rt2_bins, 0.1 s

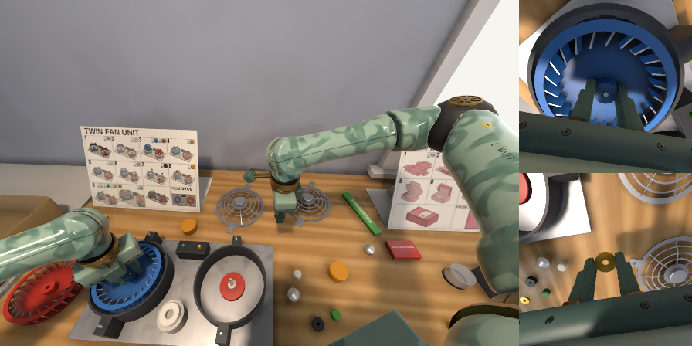R 417 -186 941, 0 1 -100, 95 -31 0, 27. L 422 226 868, 1 0 -100, 38 -93 0, 27. Base. Camera 144 -28 1384, 70 -25 -67, -34 -94 0

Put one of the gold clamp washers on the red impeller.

0 128 128 128 128 128 128 216 128 128 126 128 128 128 255 128 128 128
